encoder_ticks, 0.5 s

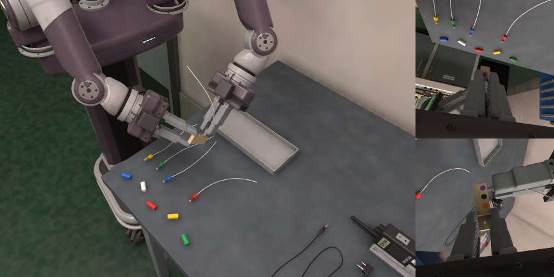R joints -4 -3 76 74 112 40 -87, 515 -23 176, 57 64 -52, -11 69 72, 19. L joints 0 34 22 90 -114 -49 53, 511 38 160, 13 -69 -72, 97 24 -6, 8. Torso joints 761. Camera 930 -256 720, -53 37 -76, 56 83 1
2002,2018,2915,2893,3321,2503,1056,19,2051,2435,2297,3069,756,1496,2646,8,761

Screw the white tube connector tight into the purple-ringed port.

2001,2017,2916,2893,3323,2501,1055,0,2049,2384,2395,3003,739,1493,1894,6,761
